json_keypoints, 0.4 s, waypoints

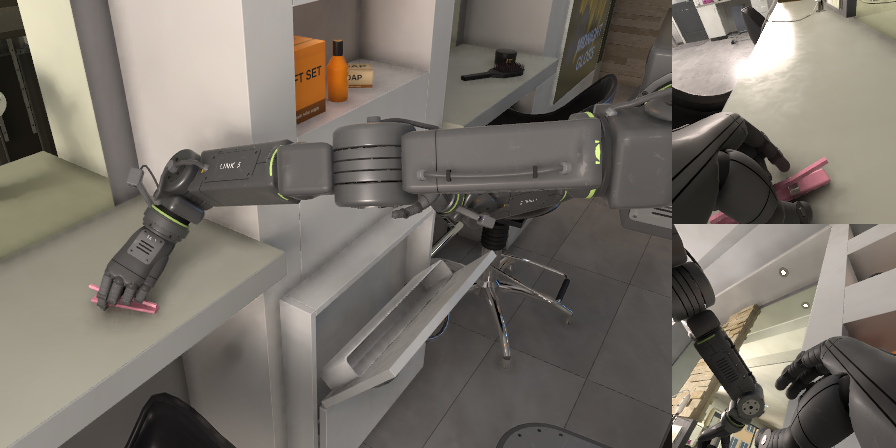R 442 60 885, 40 90 -17, 26 6 96, 36, tips 13 15 104, 18 64 105, 3 64 105, -10 64 102, -23 66 91. L 711 417 826, 47 13 -87, 26 -97 0, 19, tips 13 -17 105, 12 -61 105, 5 -36 62, -8 -33 55, -18 -32 50. Camera 112 830 1337, 42 -75 -51, -87 -50 0
{"right": {"points": [393.6, -48.3, 905.5, 434.1, 58.0, 858.0, 449.0, 61.6, 912.2], "thumb": [12.8, 15.0, 104.1], "index": [17.6, 63.9, 105.2], "middle": [3.4, 64.0, 104.9], "ring": [-10.5, 64.3, 102.3], "little": [-22.9, 66.0, 91.4]}, "left": {"points": [654.6, 402.1, 930.7, 715.9, 398.4, 825.7, 705.8, 436.2, 825.8], "thumb": [12.8, -17.1, 104.7], "index": [12.4, -61.2, 105.1], "middle": [4.9, -36.5, 62.1], "ring": [-8.4, -33.2, 55.2], "little": [-18.1, -32.5, 49.6]}}

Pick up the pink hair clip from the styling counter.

{"right": {"points": [393.1, -47.9, 906.1, 434.0, 58.0, 857.8, 449.2, 61.7, 912.2], "thumb": [13.1, 14.8, 104.0], "index": [17.6, 64.7, 105.2], "middle": [3.3, 63.0, 104.2]}, "left": {"points": [654.8, 402.0, 927.3, 715.8, 398.0, 822.1, 705.9, 435.8, 822.2], "thumb": [12.9, -16.8, 104.3], "index": [12.9, -62.3, 105.3], "middle": [4.6, -36.5, 62.2], "ring": [-8.5, -33.1, 54.6], "little": [-17.8, -32.3, 49.1]}}
